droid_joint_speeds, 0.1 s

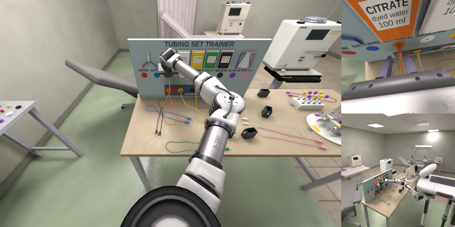R joints 36 95 -84 73 -113 65 39, 1001 14 229, 66 1 -75, 4 -100 3, 32. Torso joints 681. Base. Head 0 45. Camera 251 0 625, 71 0 -71, 0 -100 0

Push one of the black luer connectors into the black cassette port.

[0.09, 0.15, 0.01, 0.22, 0.47, 0.37, -0.97, 0.71, 0.000, 0.000, 0.000, 0.00, 0.00, 0.00]
